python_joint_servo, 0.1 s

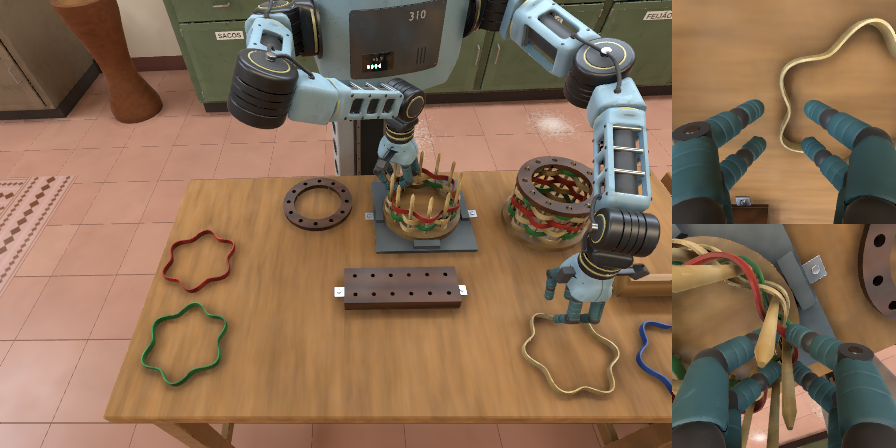R joints 100 15 -115 132 -98 67 69, 242 -22 84, 0 0 -100, -67 -75 0, 3, tips 18 -11 130, 19 8 130, -19 11 130, -19 -10 130. L joints 84 20 -107 46 -80 72 14, 613 201 49, 0 0 -100, 98 -20 0, 32, tips 18 24 131, 19 -24 131, -19 -24 131, -19 24 131. Torso joints 725. Base. Camera 894 -263 742, -64 9 -76, 20 98 -5
right.servo_j([1.749, 0.261, -2.014, 2.308, -1.710, 1.164, 1.196])
right.gripper.move(0.003)
right.move_thumb(0.018, -0.011, 0.130)
right.move_index(0.019, 0.008, 0.130)
right.move_middle(-0.019, 0.011, 0.130)
right.move_ring(-0.019, -0.010, 0.130)
left.servo_j([1.471, 0.342, -1.871, 0.804, -1.404, 1.260, 0.246])
left.gripper.move(0.032)
left.move_thumb(0.018, 0.024, 0.131)
left.move_index(0.019, -0.024, 0.131)
left.move_middle(-0.019, -0.024, 0.131)
left.move_ring(-0.019, 0.024, 0.131)
torso.move(0.725)
base.move(0.000, 0.000, 0.000)

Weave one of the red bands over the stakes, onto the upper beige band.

right.servo_j([1.748, 0.261, -2.016, 2.309, -1.715, 1.162, 1.198])
right.gripper.move(0.000)
right.move_thumb(0.018, -0.007, 0.129)
right.move_index(0.019, 0.003, 0.128)
right.move_middle(-0.019, 0.005, 0.128)
right.move_ring(-0.019, -0.004, 0.128)
left.servo_j([1.470, 0.341, -1.871, 0.802, -1.404, 1.260, 0.245])
left.move_middle(-0.019, -0.025, 0.131)
